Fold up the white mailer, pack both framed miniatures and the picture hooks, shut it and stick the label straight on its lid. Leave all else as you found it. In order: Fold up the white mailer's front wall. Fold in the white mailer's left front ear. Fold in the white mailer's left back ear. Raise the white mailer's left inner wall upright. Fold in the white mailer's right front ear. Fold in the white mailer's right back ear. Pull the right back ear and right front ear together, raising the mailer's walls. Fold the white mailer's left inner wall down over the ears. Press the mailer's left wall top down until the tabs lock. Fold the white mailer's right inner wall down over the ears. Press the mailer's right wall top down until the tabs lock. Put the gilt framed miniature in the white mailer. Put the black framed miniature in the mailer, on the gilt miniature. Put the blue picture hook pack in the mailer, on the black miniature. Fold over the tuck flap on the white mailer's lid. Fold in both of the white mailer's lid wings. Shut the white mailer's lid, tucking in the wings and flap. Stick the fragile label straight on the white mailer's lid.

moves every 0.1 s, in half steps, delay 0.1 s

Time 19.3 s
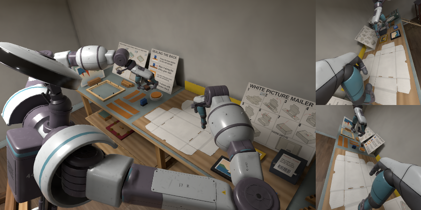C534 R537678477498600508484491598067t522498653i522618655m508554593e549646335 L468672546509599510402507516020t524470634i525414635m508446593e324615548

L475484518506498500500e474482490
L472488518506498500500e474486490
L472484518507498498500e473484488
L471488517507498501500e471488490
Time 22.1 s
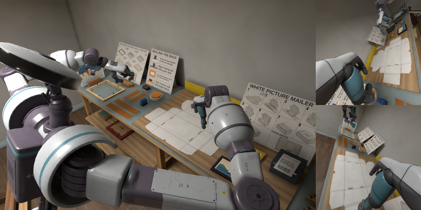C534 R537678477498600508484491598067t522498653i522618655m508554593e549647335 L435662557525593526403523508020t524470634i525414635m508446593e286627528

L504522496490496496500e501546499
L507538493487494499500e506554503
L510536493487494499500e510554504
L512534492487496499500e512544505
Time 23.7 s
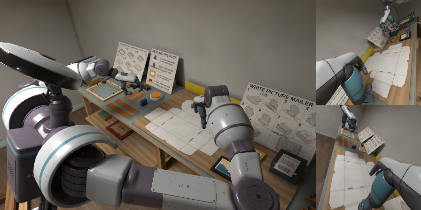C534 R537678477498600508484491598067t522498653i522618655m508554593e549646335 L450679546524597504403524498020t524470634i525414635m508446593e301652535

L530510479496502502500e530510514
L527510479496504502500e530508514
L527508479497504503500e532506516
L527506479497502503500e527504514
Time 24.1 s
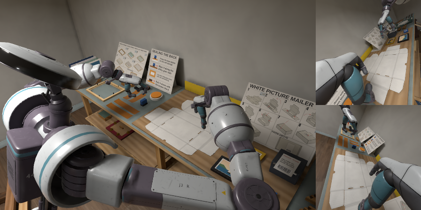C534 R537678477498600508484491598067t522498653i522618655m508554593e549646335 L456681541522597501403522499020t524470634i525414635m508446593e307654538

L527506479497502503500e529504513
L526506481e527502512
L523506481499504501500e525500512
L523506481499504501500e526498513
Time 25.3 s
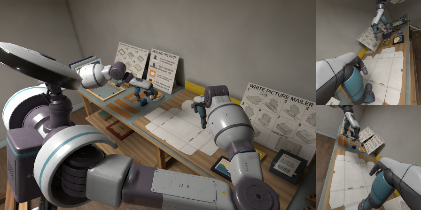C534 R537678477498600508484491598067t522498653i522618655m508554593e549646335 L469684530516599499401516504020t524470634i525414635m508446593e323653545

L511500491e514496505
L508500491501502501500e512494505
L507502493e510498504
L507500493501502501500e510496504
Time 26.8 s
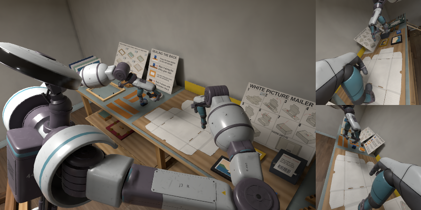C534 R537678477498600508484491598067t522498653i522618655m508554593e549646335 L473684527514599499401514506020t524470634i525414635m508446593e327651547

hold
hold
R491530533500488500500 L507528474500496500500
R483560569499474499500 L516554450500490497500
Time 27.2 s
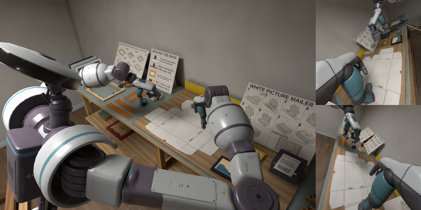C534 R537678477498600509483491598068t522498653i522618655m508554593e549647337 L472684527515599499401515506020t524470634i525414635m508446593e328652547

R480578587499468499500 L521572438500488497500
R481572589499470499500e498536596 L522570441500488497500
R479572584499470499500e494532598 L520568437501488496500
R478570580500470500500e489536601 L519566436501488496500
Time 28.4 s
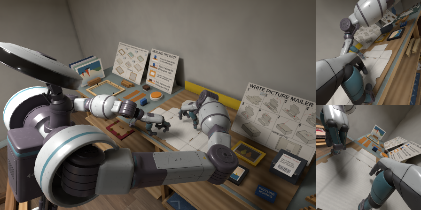C534 R525722521495600504433494574068t522498653i522618655m508554593e539669390 L483719494520598503403520485020t524470634i525414635m508446593e342682538

R501532499 L500500500
R503530497501500501500
hold
hold
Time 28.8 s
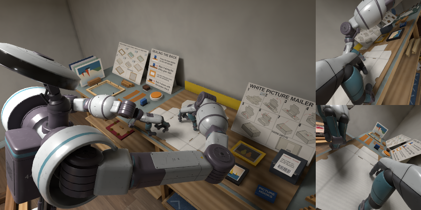C534 R525724521499600502433498574069t521496653i522618655m508554593e539669392 L482719494520598503403520485020t524470634i525414635m508446593e342682538

R504526496
hold
Rt499502501 L506500503
L507500504
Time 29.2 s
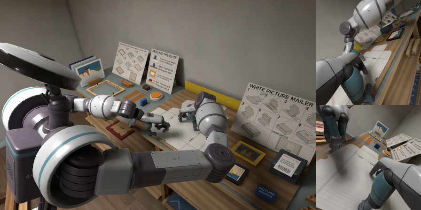C534 R525725521499600501433499574069t521497653i522618655m508554593e539668392 L482719494520598503403520485020t524470634i525414635m508446593e342682538

L507502504
hold
hold
hold
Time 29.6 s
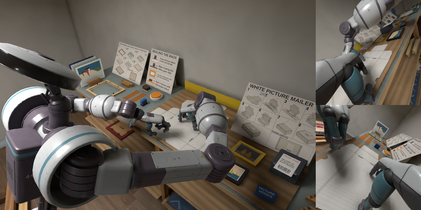C534 R525725521499600501433499574068t521497654i522618655m508554593e539668392 L483719494520598503403520485020t524470634i525414635m508446593e343682538

L510530507
Rt500502500 L516558512
L516564512
Rt500502500 L512548508e500512492
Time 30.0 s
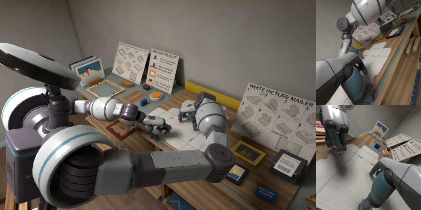C534 R525725521499600501433499574068t522497653i522618655m508554593e539668392 L485728495520598503403520485020t524470634i525414635m508446593e343686536

L507526504
hold
hold
hold
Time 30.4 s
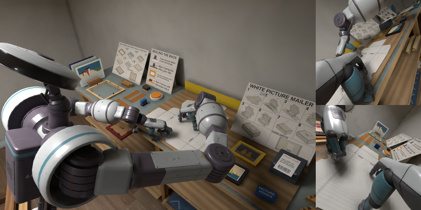C534 R525725521499600501433499574068t521498653i522618655m508554593e539668392 L485730496520598503403520485019t524469633i525414635m508446593e343686536

L510508509t500502501
L516506515
L516494515500500497500
L515480514500500494500
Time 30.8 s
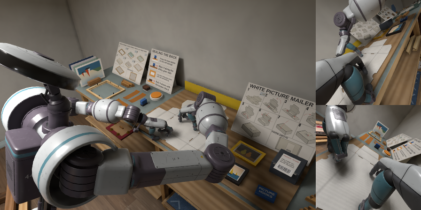C534 R525725521499600501433499574068t521497653i522618655m508554593e539668392 L486730497520598503403520485022t526472634i525414635m508446593e344686536

Rt501503501 L516466515501500493500
L519456518502500491500t498498499
L522454520502500491500
L528456526501500490500
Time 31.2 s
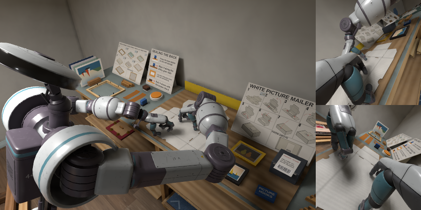C534 R525725521499600501433499574069t521497653i522618655m508554593e539668392 L490721500526597504405526485021t524471634i525414635m508446593e344684538

L535464532501500490500
L540474539501500490500e513488509
Rt502504501 L544486543501500493500t501500500
L546498545500500494500
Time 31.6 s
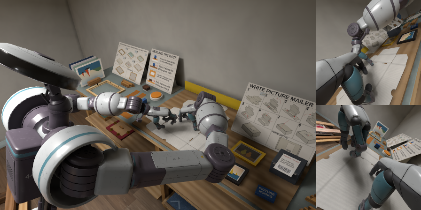C534 R525725521499600501433499574069t521497653i522618655m508554593e539668392 L498715508532595505407532485021t524471634i525414635m508446593e347681539

L546514542
L543524542
Rt502504500 L538528535
Rt502505500 L525524526
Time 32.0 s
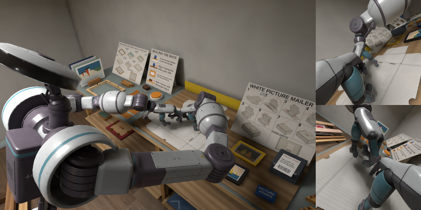C534 R525725521500600501433499574068t521497653i522618655m508554593e539668392 L506718515533594504407533485021t524471634i526414635m508446593e353683539

L499502501
L474480478i499499500e480490504
Rt501505501 L459474459e470488503
L453484451
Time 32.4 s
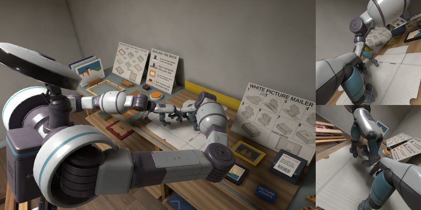C534 R526725521499600501433499574068t521497653i522618655m508554593e539668392 L502715512534594505407534485021t524471634i525413635m508446593e349682539

L450500448500500503500
L453508454499500504500
L472508471499500504500
Rt502505502
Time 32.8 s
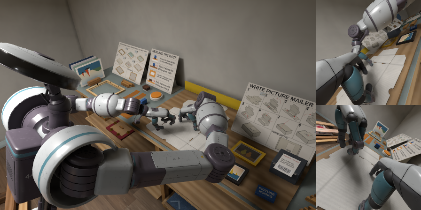C534 R525725521499600501433499574069t521497653i522618655m508554593e539668392 L492715503532594505407533485021t525471634i525413635m508446593e343683538

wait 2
Rt502506501
hold
L503504503
L503506503
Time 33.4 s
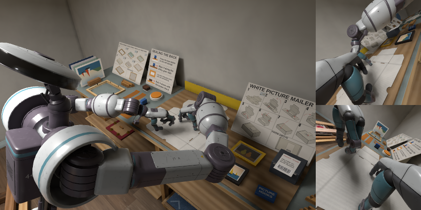C534 R525725521500600501433499574068t521498654i522618655m508554593e539668392 L492715502532595505406532485021t525471634i525413635m508446593e343683538

hold
hold
hold
L481520482498502509500
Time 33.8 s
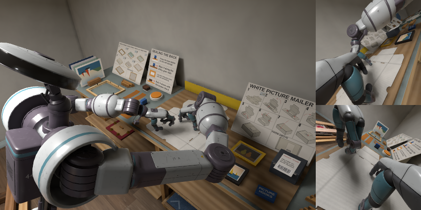C534 R525725521500600501433499574068t521498654i522618655m508554593e539668392 L492716503532595505406532485021t525471634i525413635m508446593e343683538

L462538465497502519500
L460546463497502519500e494498500
Rt503505500 L474546476499502513500
Rt503505500 L488542489499502507500
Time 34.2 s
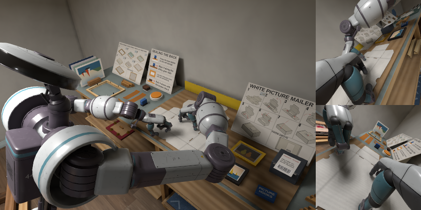C534 R525725521500600501433499574068t521498653i522618655m508554593e539668392 L484724496522598503403522486021t525471634i525413635m508446593e342683537

L497540497
L503534503
L504532504
L509522508
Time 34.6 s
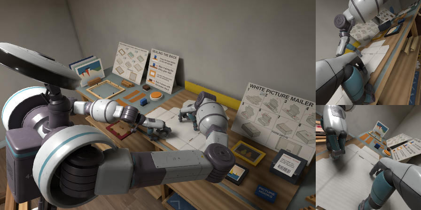C534 R525725521500600501433499574068t521497653i522618655m508554593e539668392 L484730495521598502403521487020t524470632i525413635m508446593e341685536

L516518515t500500501
L522516520
Rt504506502 L524514522t499501502
L518502516500500497500
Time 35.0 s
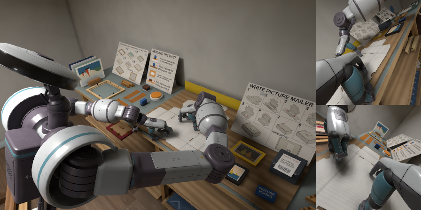C534 R525725521499600502433498574068t521498653i522618655m508554593e539668392 L486730497520598502403520487020t525469632i525413635m508446593e343685536

Rt504506502 L512490514501500496500t498502503
L512478514501500493500
L515468514502500491500t497499500
Rt504506501 L518460516502500491500t497498499e502484510
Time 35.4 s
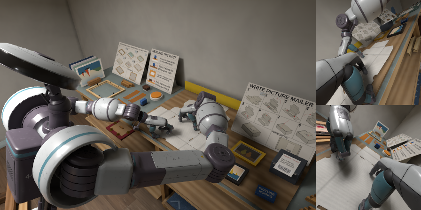C534 R526725521500600501433499574068t521498654i522618655m508554593e539668392 L488726499523597503404523486022t524472635i525413635m508446593e343685537

L520460516500500492500t500499499e503482511
L515474514500500494500t501499499
L507492507
hold
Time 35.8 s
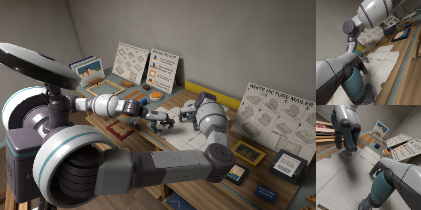C534 R526724521500600501433499574068t521498653i522618655m508554593e539668392 L491720501527596504405527487020t524470634i525413635m508446593e344682538

hold
R500534497t504506500 L480520487499504507500
R500540497 L461536472498506514500
R500542494 L465544476
R500540494 L487542491499502507500
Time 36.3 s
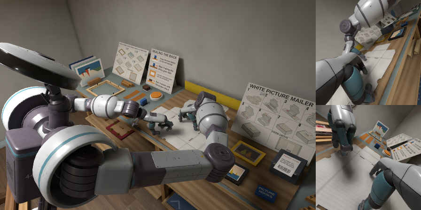C534 R526725521500600501433499574069t521497652i521618655m508554593e539668392 L485724497522598502403522489020t524470634i525413635m508446593e341682538

L500540500
Rt505507502i500499500 L507534504499500501500
L512524508
L518518516
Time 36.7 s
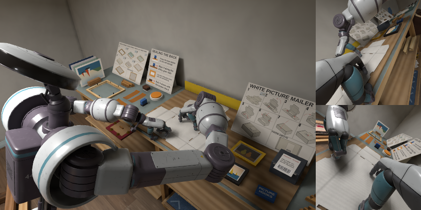C534 R525725521500600501433499574069t521497653i521619654m508554593e538668392 L484730497520598502403520489020t524470632i525413635m508446593e341684537

L524516522t500501502
Rt506508502i501499501 L524516522
L518516516
Rt506508502
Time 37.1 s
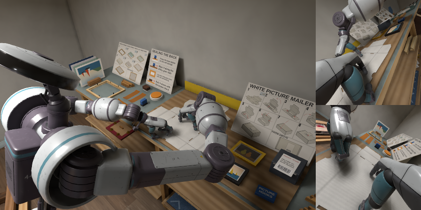C534 R525725521500600501433499574069t520497653i521618655m508554593e539668392 L486730499519598502402519489021t526470632i525413635m508446593e343684537

Ri502499500 Lt498501502
Rt503506501i501498500 Lt497501503
Rt502510501i501492501m500500497
Rt502516501i501486502m500499496 L512516511t496500503
Rt502515502i501488502m500500496 L512516514
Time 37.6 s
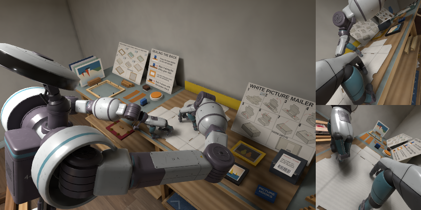C534 R525725521500600502433499574068t519497653i521616655m508554590e539669392 L487730499519598502402519489022t526472633i525413635m508446593e344684537

Rt502512501i501491501m500500496 L513516515t496499502
Rt503508501i501497500m500500496 L513516515t495498501
Rt503506501i501499500m500500496 Lt495496501
Rt503505501i501500500m500500496 Lt495495500
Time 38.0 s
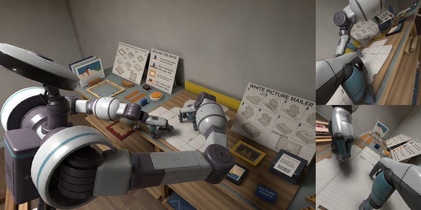C534 R525725521500600502433498574066t519497653i521613655m508554585e539669391 L487730499519598502403519489024t526474635i525413635m508446593e344684537

Rt503504501i501502500m500501497 L511518515
Rm500501500 Lt494494499
Rt503503501i501503500m500500503 L511516515t494493499
Rt503502501m500500504 L509512514t494492499e497494503
Ri500503500m500500504 L508504512t494492499
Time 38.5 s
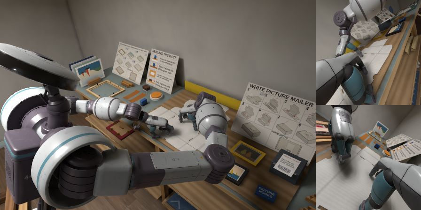C534 R525725521500600502433498574067t518496653i521614655m508555585e539669392 L487730499519598502403519489023t525473634i525413635m508446593e344684538

Rm500500503 L509496511t495492499
Rm500500503 L510488509
Rt503507501i500498500m500500501 L509490511t496492498
Rt503510501i501495500m500500497 L509496511t496491497
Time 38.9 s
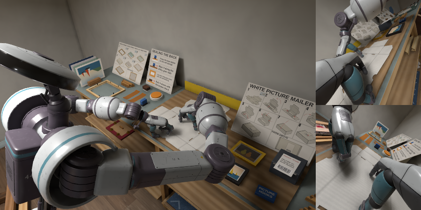C534 R525725521500600502433498574068t519496653i521615655m508555589e539669392 L487728500520598502403520489023t523473635i525413635m508446593e344683538

Lt496491496
Rt503509502i501496501m500500496
Rt503507502i500498501m500500496 Lt496490496
Rt503506501i500499500 Lt497490496
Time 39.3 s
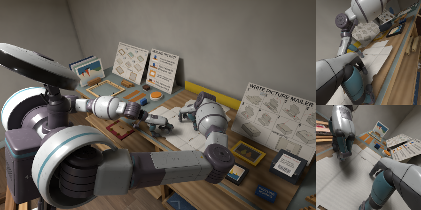C534 R525725521500600502433498574069t519496653i521615655m508555585e539669392 L487727500520598502403520489022t523472634i525413635m508446593e344682538

Rm501500500 Lt497490496
Rt503508501i501497500m500500501 L512494514501502499500t497490496
Rt503507502i501498501 L516482521501504496500
Rt503506502i500499501 L524468527501504493500
